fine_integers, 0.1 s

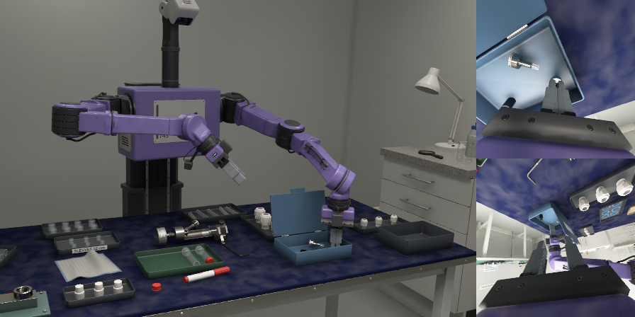R 482 22 228, 35 62 -70, -87 50 0, 37. L 660 261 28, 1 0 -100, 71 71 1, 4. Base. Camera 1720 -790 581, -82 53 -20, 54 84 4
48174,2217,22819,-12106,20838,5004,3677,65995,26092,2774,11971,29009,98,404,0,0,0

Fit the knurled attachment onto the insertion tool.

48626,2428,22601,-12113,20878,5018,3677,65952,26135,3558,11973,29025,93,44,5,0,-1
